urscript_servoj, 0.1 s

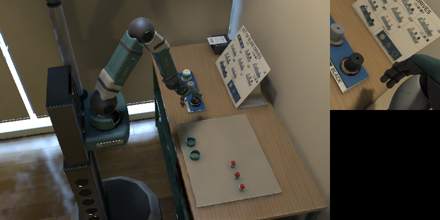R joints -20 29 133 -20 1, 482 171 142, 0 1 -100, 94 34 0, 64, tips 15 7 124, 24 86 125, 7 86 125. Torso joints 677. Base. Camera 120 -1072 1434, 13 68 -72, 98 -20 -1
servoj([-0.3507, 0.5136, 2.3255, -0.3450, 0.0101])
rq_move(85)
set_thumb([0.015, 0.007, 0.124])
set_index([0.024, 0.086, 0.125])
set_middle([0.007, 0.086, 0.125])
set_torso([0.677])
set_base([0.000, 0.000, 0.0000])

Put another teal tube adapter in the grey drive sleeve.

servoj([-0.2251, 0.5103, 2.4044, -0.4204, 0.0003])
rq_move(83)
set_thumb([0.015, 0.006, 0.124])
